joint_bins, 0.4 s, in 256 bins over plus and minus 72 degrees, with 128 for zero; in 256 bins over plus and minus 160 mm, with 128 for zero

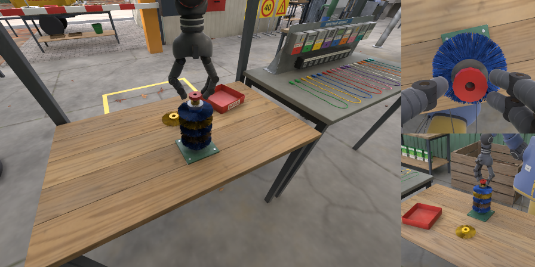R joints 146 16 -124 114 -54 43 -95, 628 -3 270, 0 0 -100, 16 -99 0, 48, tips 0 -36 176, 15 35 178, -15 35 178. Torso joints 464. Camera 138 -6 536, 73 -3 -68, -4 -100 0

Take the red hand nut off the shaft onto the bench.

122 131 136 127 118 126 202 82 128 128 128 128 128 128 128 128 128 129
